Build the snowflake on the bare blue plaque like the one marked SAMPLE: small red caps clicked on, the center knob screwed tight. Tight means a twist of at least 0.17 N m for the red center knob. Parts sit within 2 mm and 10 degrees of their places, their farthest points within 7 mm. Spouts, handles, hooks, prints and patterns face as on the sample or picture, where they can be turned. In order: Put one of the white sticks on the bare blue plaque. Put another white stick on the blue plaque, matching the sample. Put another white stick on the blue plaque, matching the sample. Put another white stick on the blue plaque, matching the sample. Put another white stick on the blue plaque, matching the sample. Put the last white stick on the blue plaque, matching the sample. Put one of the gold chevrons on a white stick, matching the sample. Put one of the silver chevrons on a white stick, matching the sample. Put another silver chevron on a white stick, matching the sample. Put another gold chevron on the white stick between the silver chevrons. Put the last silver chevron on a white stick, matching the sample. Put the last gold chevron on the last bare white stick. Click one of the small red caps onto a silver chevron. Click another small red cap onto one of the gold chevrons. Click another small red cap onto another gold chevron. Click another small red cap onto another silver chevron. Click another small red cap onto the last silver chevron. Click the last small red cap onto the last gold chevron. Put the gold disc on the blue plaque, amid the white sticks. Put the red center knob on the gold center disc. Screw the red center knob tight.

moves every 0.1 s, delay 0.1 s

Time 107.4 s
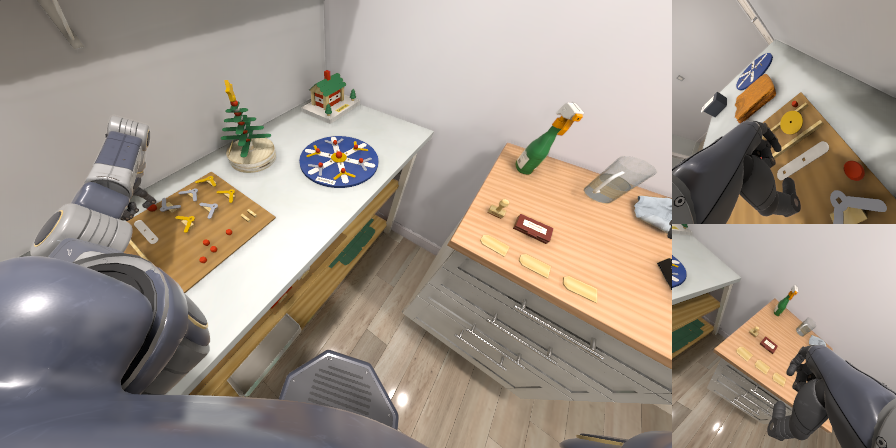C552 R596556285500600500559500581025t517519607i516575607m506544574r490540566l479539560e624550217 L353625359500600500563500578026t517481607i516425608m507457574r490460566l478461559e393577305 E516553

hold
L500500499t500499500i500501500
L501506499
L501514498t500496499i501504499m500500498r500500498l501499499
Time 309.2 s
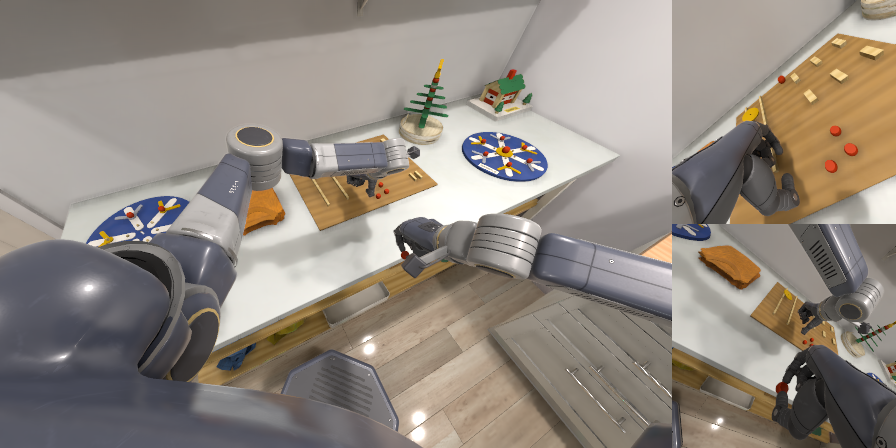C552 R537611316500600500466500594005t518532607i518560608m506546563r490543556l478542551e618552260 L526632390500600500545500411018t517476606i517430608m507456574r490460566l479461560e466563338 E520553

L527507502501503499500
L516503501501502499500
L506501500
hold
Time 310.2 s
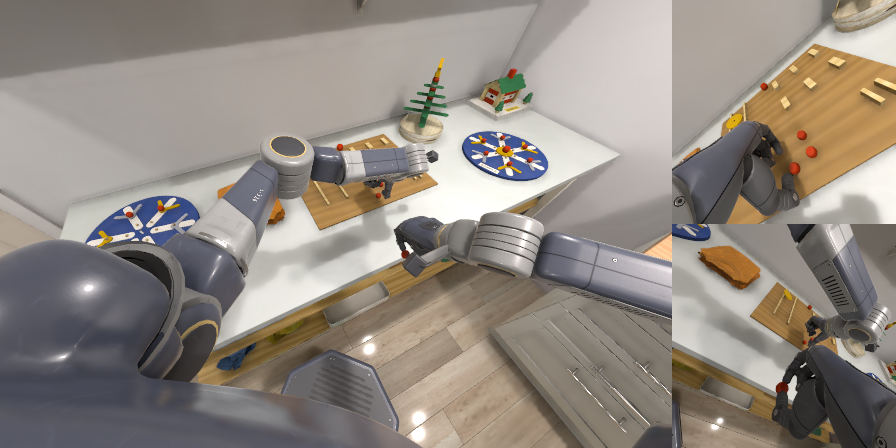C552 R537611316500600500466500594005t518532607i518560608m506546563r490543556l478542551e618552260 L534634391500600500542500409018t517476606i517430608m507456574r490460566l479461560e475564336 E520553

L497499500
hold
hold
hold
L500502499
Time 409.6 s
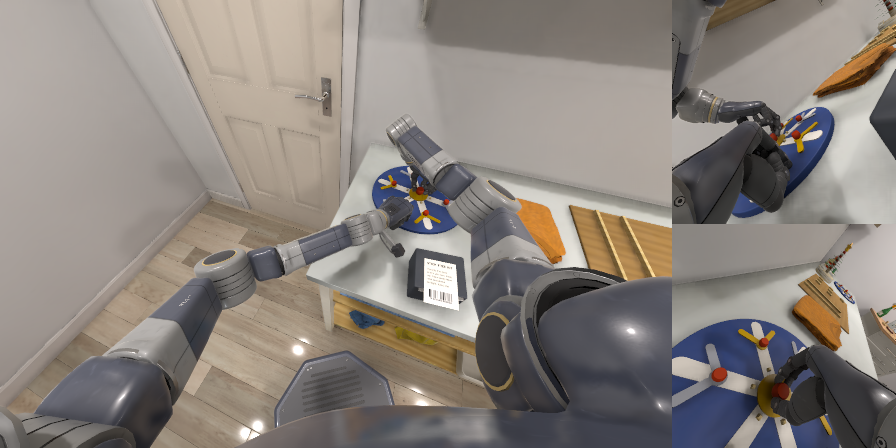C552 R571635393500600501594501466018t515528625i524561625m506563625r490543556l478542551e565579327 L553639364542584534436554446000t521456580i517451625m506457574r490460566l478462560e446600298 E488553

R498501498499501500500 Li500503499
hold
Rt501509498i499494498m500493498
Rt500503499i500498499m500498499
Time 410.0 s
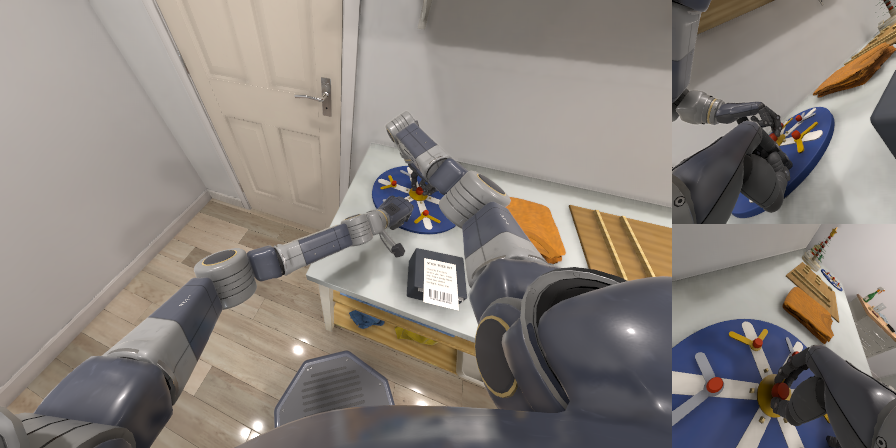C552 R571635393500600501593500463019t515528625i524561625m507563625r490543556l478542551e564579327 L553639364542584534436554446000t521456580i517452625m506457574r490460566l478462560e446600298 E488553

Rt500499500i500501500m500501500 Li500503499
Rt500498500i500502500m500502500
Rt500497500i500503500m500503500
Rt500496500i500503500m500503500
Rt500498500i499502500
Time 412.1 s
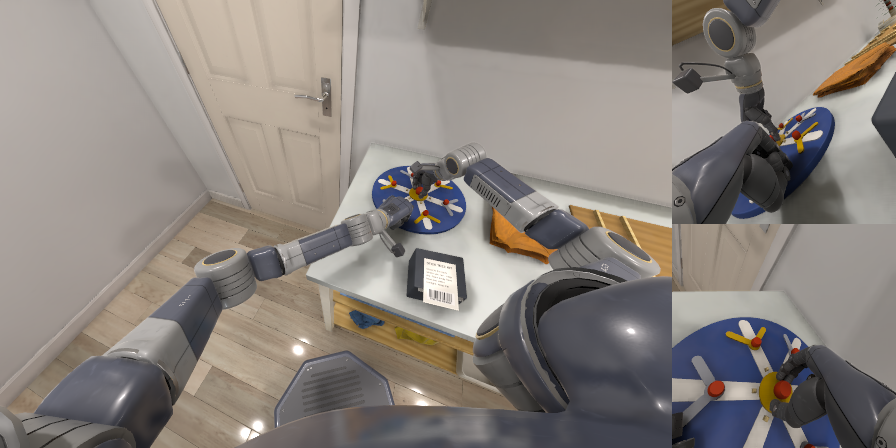C552 R570635392501600499480501598028t515525625i524568626m507568625r490541564l478540557e606582295 L553639364542584534436554446000t521456580i517452625m506457574r490460566l478462560e445600298 E488553

R500499499500460500500r500500501e493500510
R500500499500459500500l500500501
R500500500500458500500
R499500499500459500500l500500501
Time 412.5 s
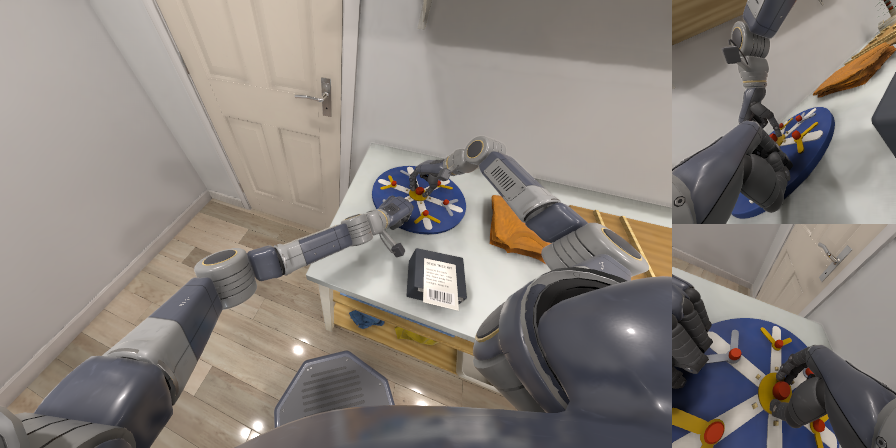C552 R570635393500600499428501570028t515525625i524568626m507568625r490541565l478540558e601582303 L553639364542584534436554446000t521456580i517452625m506457574r490460566l478462560e445600298 E488553

R499499499501460500500
R500499499501465500500
R499499500500479500500
R500499500500493500500
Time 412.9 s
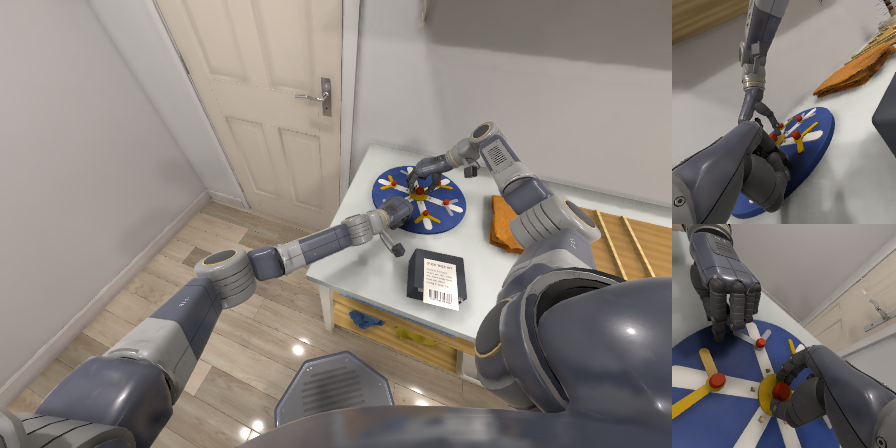C552 R570635392500600500403500523028t515525625i524568626m507568625r490541565l478540559e590578315 L553639364542584534436554446000t521456580i517452624m506457574r490460566l478462560e446600298 E488553

R501500499
Rt499501500
Rt500506500i500494500m500495500
hold
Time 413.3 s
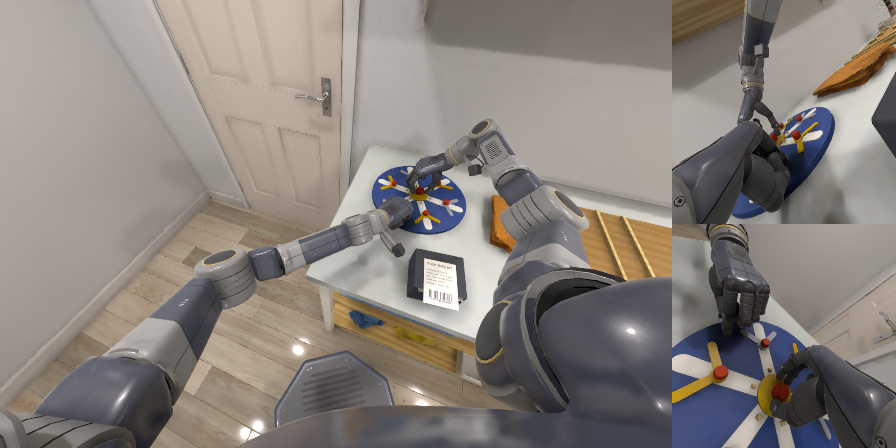C552 R570635392500600500402500520027t515525625i524568626m507568625r490541565l478540559e590577315 L553639364542584534436554446000t521456580i517452625m506457574r490460566l478462560e445600298 E488553

Rt500501500i500494500m500495500
Ri500494500
Rt500502499i500498499m500499499
Rt500509498i499498499m500498499
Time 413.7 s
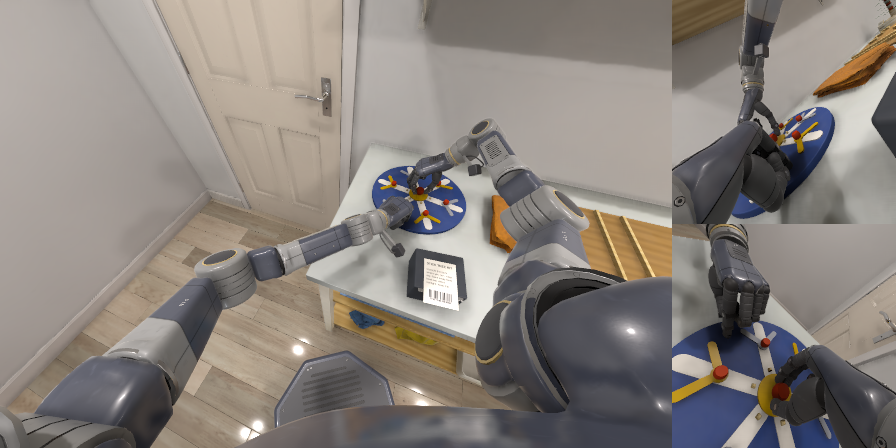C552 R570635392500600500402500520021t515526625i524561626m507564626r490541565l478540559e590577315 L553639364542584534436554446000t521456580i517452625m506457574r490460566l478462560e446600298 E488553

Rt501514497i499496498m499496498r500500497l500500498
Rt501516496i499494498m499494498l501500497
R499500500500503500500r500500497
R499500500500517499500t501514496r500500497l501501498e519505481
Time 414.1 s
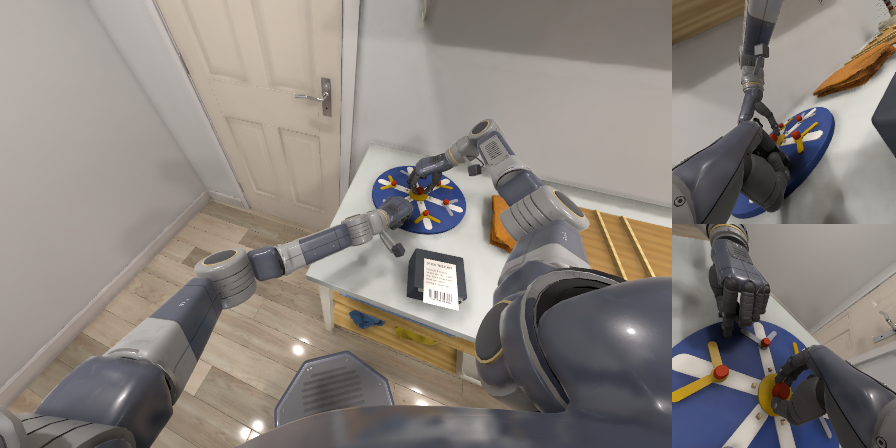C552 R570635392500600500402500522019t515529624i524561625m506563625r490541563l479540557e590578315 L553639364542584534436554446000t521456580i517452625m506457574r490460566l478462560e445600298 E488553

R500500500500531499500m500494498l500500498
R500500499500538500500r500500497l500500498
R500500500500541501500 Li501505498
R500500500501542501500i499493498r500501497l500501498
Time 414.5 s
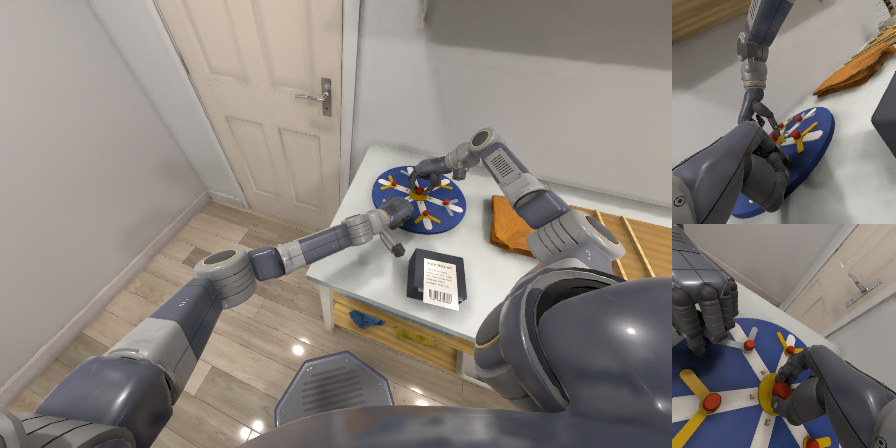C552 R570635393501600499427501568018t515529624i524561625m506564625r490541559l479540554e602582301 L553639364542584534435554446000t521456580i517452624m506457574r490460566l478462560e445600298 E488553

R499500499500542500500e511509479 Li501504498
R499500499500542500500e500519486
R499500500500543500500m500492497r499501498l500501498e488531492 Li501504498
R499500500500545500500e475539500
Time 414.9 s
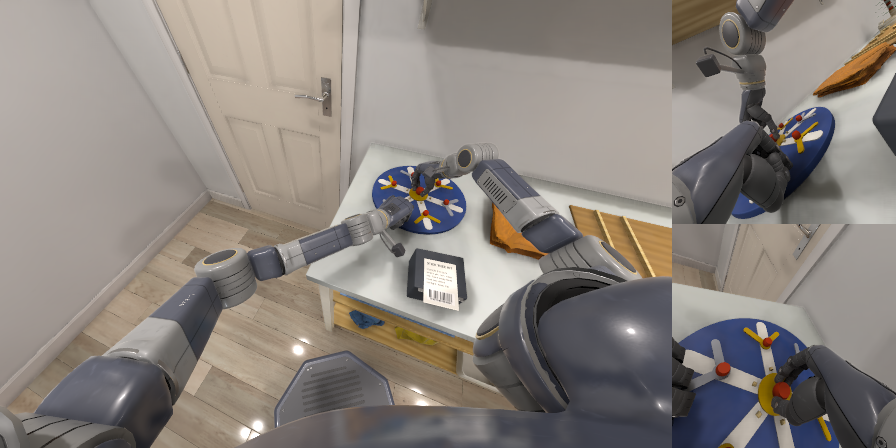C552 R570635393501600500481500598018t515529624i524561625m506564625r490542557l478541552e602590294 L553639364542584534435554446000t521456580i518453624m506457574r490460566l478462560e445600298 E488553

R500500500500548500500e470533508 Li500504498
R500500500499551500500
R500500499499554500500
R501500499499556500500 Li500503498
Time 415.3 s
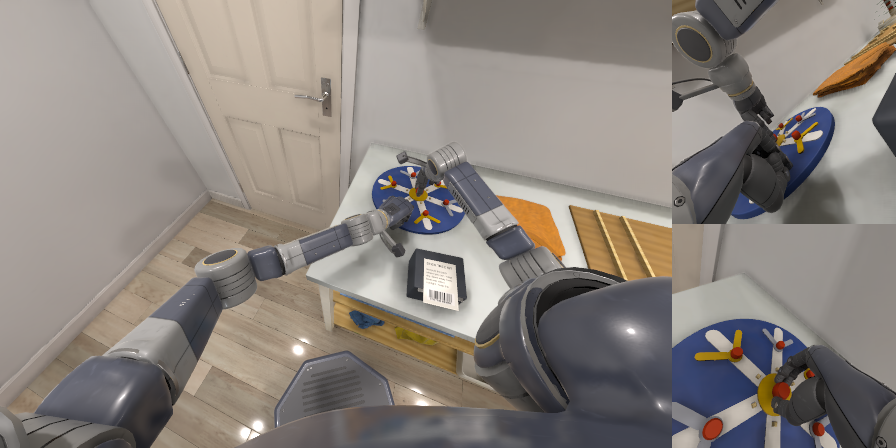C552 R570635393499600500553500585018t515529624i524561625m507564625r490542556l478542551e591600300 L553639364542584534435554446000t521456580i517453624m506457574r490460566l478462560e446600298 E488553

R501500499499556500500e465490538
R501500499499556499500 Li500502499
R500500499499556499500
R500500498499551500500 Li500501499
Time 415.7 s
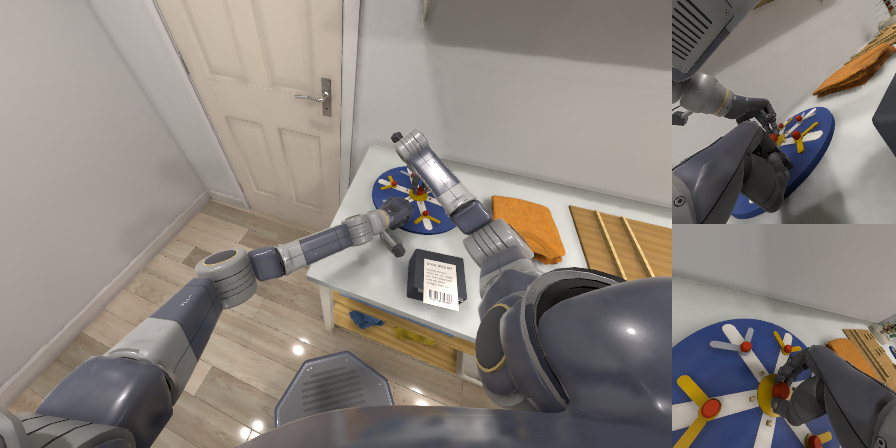C552 R571635393500600500598500518018t515529624i524561625m507564625r490542556l478542551e574595316 L553639364542584534435554446000t521456580i517453624m506457574r490460566l478462560e446600298 E488553

R500499498500544500500 Li500500499
R500499498500539500500
R499500498500525500500 Li500499500
Li499499500
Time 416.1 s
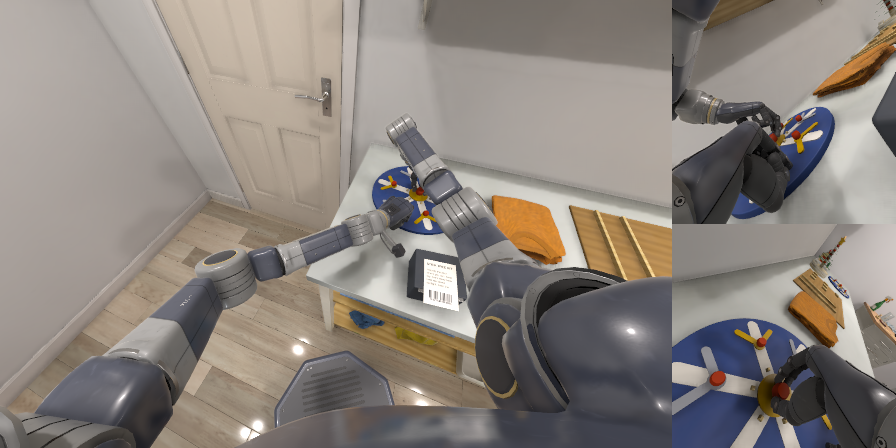C552 R571635393500600500593500463018t516529624i524561625m507564625r490542556l478542551e560585326 L553639364542584534435554446000t521456580i517453624m506457574r490460566l478462560e446600297 E488553

Li499498500
Li499498500
Rt500511497i498494498m499495498r500501500 Li499497500
Rt500504499i499498499m500498499 Li499496500
Rt500499500i500501500m500501500r500499500 Li499496501
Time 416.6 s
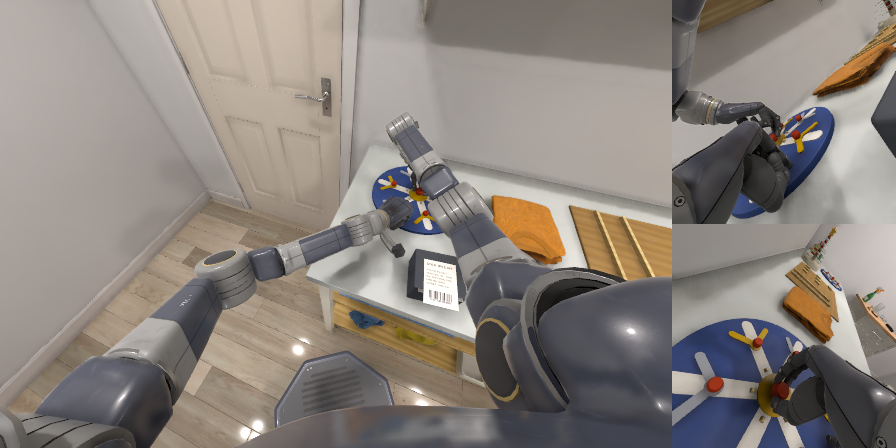C552 R571635393500600500593500462019t516529624i524562626m506564625r490542556l478542551e560585326 L553639364542584534435554446000t521456580i517452624m506457574r490460566l478462560e446600298 E488553

Rt500498500i500502500m500502500r500499500 Li499495501
Rt500497500i500502500m500503500
R500500499t499497500i500502500m500503500 Li499495501
Rt500498500i500502500m500502500
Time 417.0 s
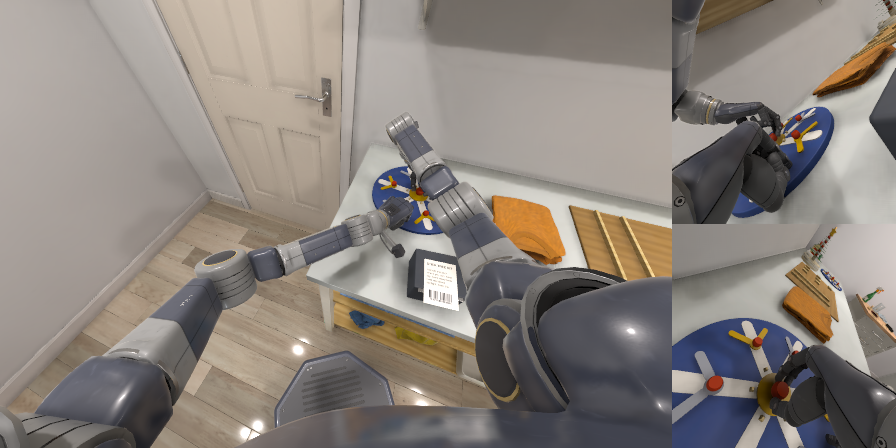C552 R571635393500600500593500462025t516526624i525565626m507567625r490542556l478542551e560585326 L553640364542584534435554446000t521456580i517451625m506457574r490460566l478462560e446600298 E488553

hold
R501500500500498500500i500503500r500500502l500499501 Li499495501
R501500500500485500500t499500500r500500504l500499504e516509493
R501501500500470500500t499501500i499501500r500499503l500499503
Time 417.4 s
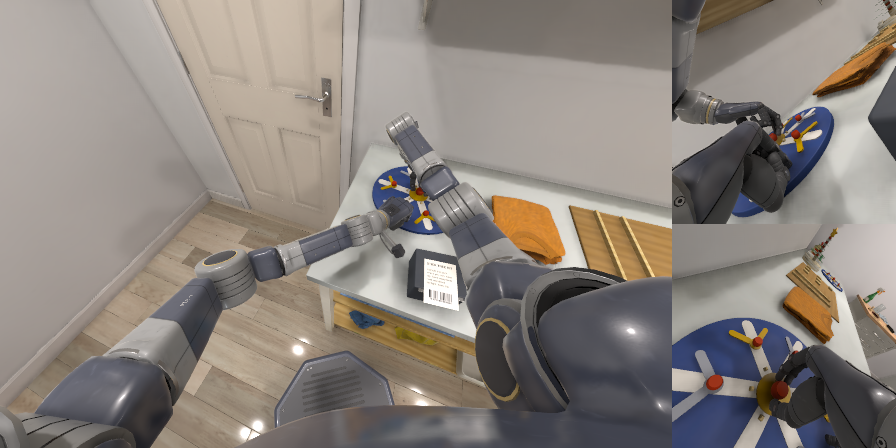C552 R571635393500600500594500466028t516525624i525568626m507568626r490542557l478541552e563587325 L553640364542584534435554446000t521456580i517450625m506457574r490460566l478462560e446600298 E488553

R500501499500461500500r500499506l501499505
R500500499500454500500l500500503
R500500500500448500500r500500504l500500503e541519467 Li499495501
R499500500500445500500r500500502
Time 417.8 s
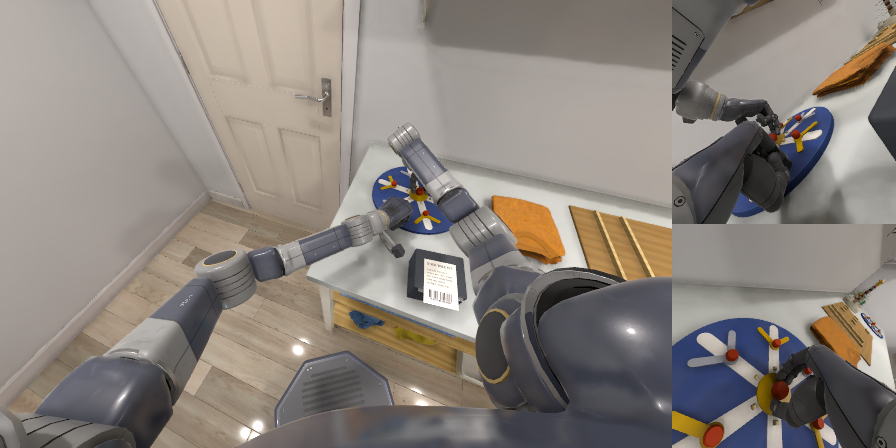C552 R571635393500600500596500528027t515526624i524568626m507568626r490540563l478540557e579597312 L553640364542584534435554446000t521456580i517450625m506457574r490460566l478462560e446600298 E488553

R499500499500444500500r500500502
R499500499500445501500l501500501e532507466 Li499494501
R499500500500446501500
R500499500500448500500
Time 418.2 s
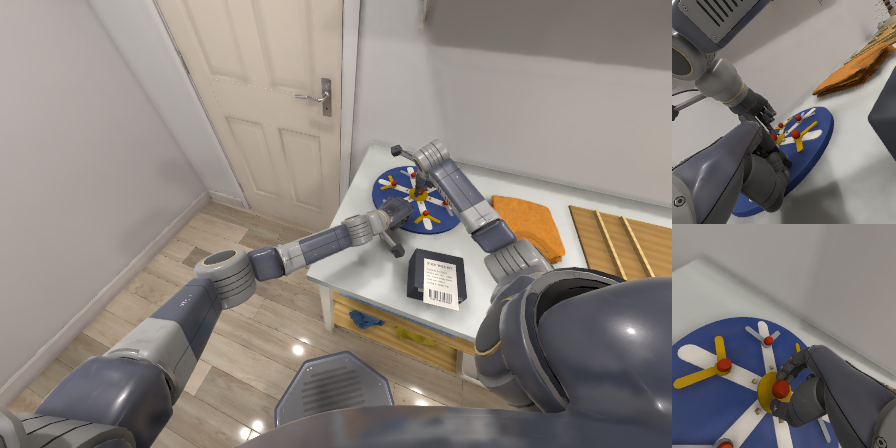C552 R570635393500600499544501590027t515526624i524568626m507568626r490540566l478540558e593600298 L553639364542584534435554446000t521456580i517450625m506457574r490460566l478462560e446600298 E488553

R500499500500450500500l500499501e518492486
R501500500500452501500
R501500501501454501500e509485504
R501499501501454501500
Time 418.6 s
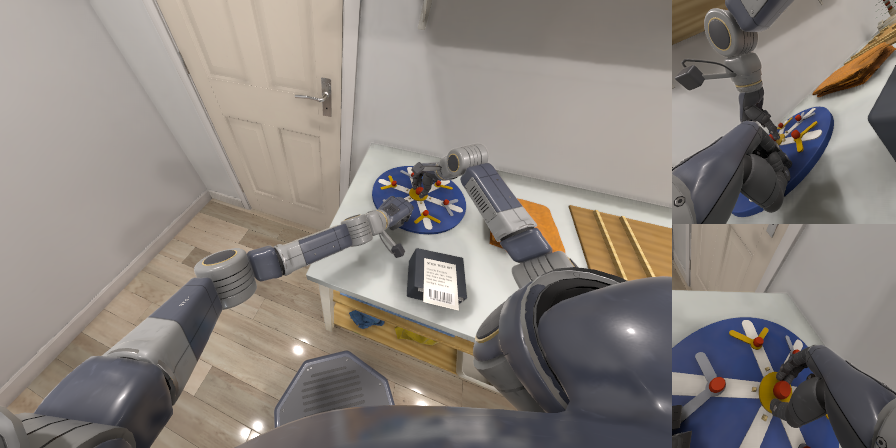C552 R570635392501600499472501596027t515526624i524568626m507569626r490540566l478539559e599596295 L553639364542584534435554446000t521456580i517450625m506457574r490460566l478462560e446600298 E488553

R501499500500454500500
R500499500500454500500
R499499500500457500500
R499500500500460501500
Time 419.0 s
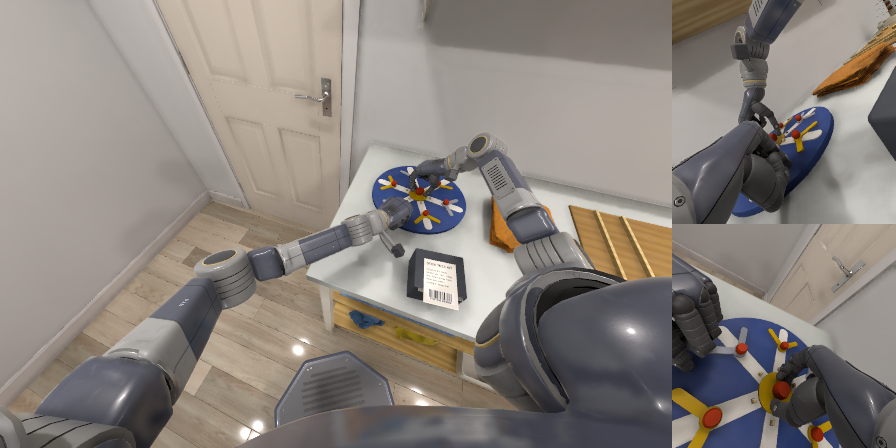C552 R571635393501600500418501557027t515526624i524568626m507569626r490540566l478539559e594588306 L553639364542584534435554446000t521456580i517450625m506457574r490460566l478462560e446600298 E488553

R500500499500465501500
R500499499501479500500
hold
hold
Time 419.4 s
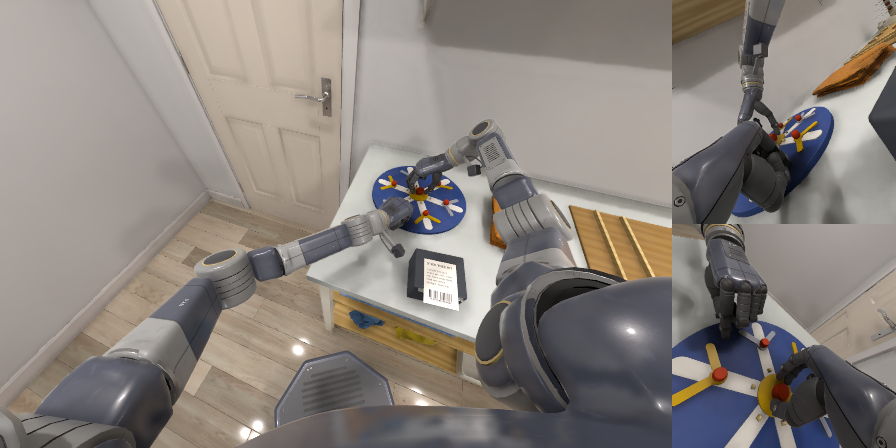C552 R570635392500600500402500520028t516525625i524568626m507569626r490540566l478539559e588581315 L553639364542584534435554446000t521456580i517450625m506457574r490460566l478462560e446600298 E488553

Li498493501
hold
hold
R501501501 Li498492501
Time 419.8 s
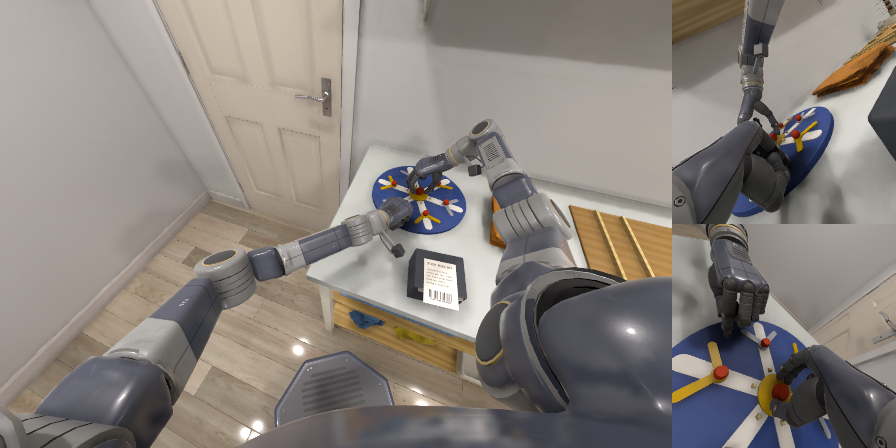C552 R570635392500600500402500520028t515525625i524568626m507569626r490540566l478539559e588581315 L553640364542584534435554446000t521456580i517450625m506457574r490460566l478462560e446600298 E488553

R501502501
hold
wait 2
Rt500505500i500494500m500494500 Li498493501
hold
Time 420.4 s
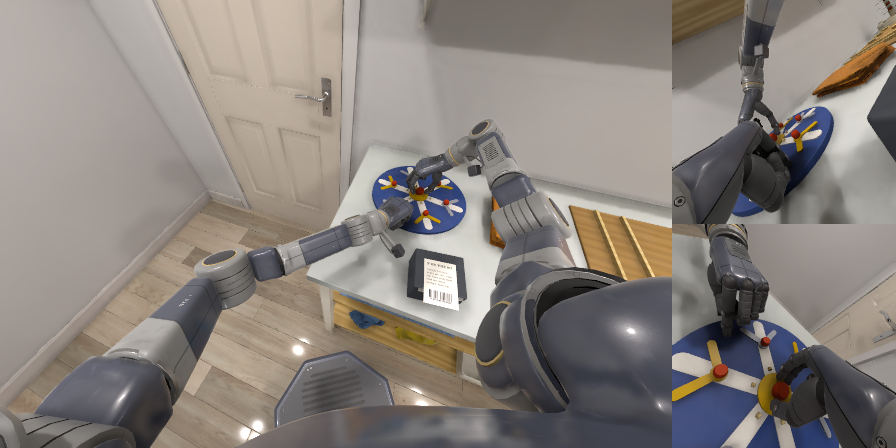C552 R571635393500600500402500520027t515526624i524568626m507568626r490540566l478539559e587581316 L553640364542584534435554446000t521456580i517449625m506457574r490460566l478462560e446600298 E488553

Rt500501500i500493500m500494500
Rt500502499i500498499m500499499
Rt500508498i499496498m499497498r500500499l501500499
Rt501514497i499495498m499495498r500500497l501500497
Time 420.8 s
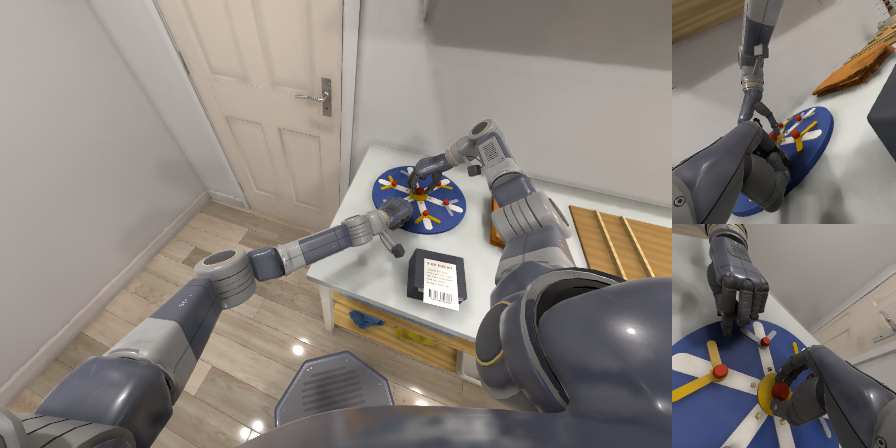C552 R571635393501600500402500520021t515527624i524563626m506564625r490540566l478539559e587581316 L553640364542584534435554446000t521456580i517449625m506457574r490460566l478462560e446600298 E488553

R500500500500507500500t501515496i499493498m500494498e508502495
R500500500500521500500m500494498r500500497l501500497 Li499494501
R500500500500532500500r500500497
R500500500500538500500l501501498
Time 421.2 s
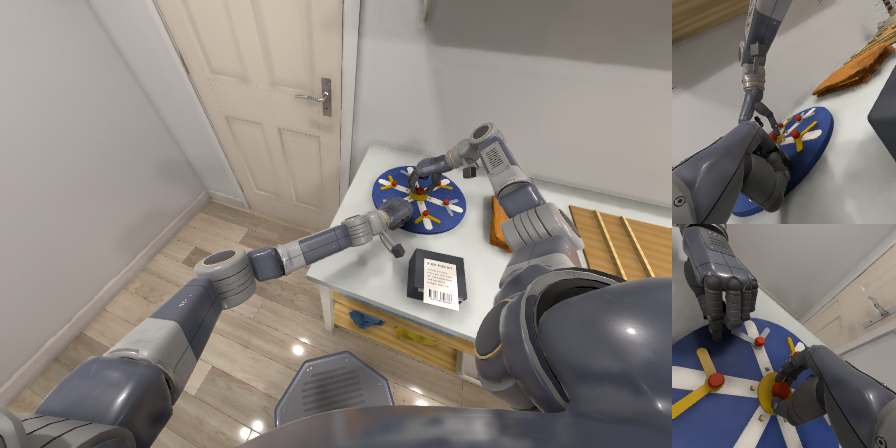C552 R571635393501600500411501546019t515529624i524563625m506563625r490540562l479539556e594586308 L553640364542584534435554446000t521456580i517450625m506457574r490460566l478462560e446600298 E488553

R500501500500544500500r500500497l500500498
R499501500500547501500e506526471
R498500500500547501500r500501497l500500498e490535479
R499500501500548501500e481533488
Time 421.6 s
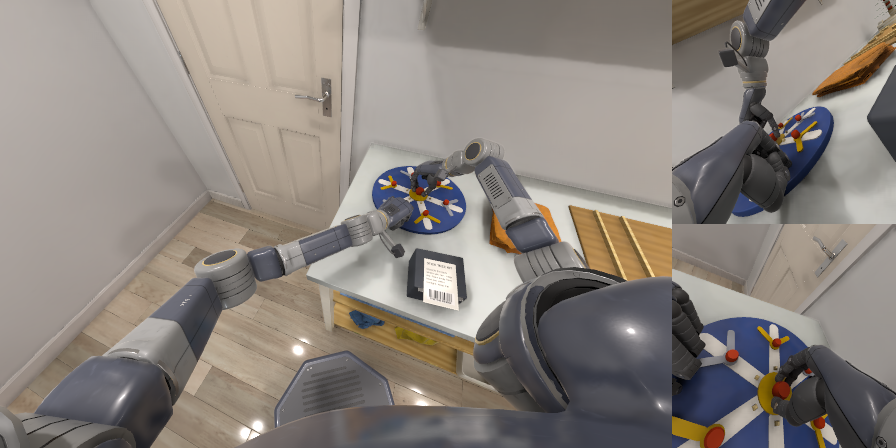C552 R571635393501600500459501591019t515529624i524563625m506563625r490540559l479540553e596598296 L553639364542584534435554446000t521456580i517450625m506457574r490460566l478462560e445600298 E488553

R500500501500550500500
R499500501500550500500r500501498l500501499
R499500500499552500500
R500501500499554500500
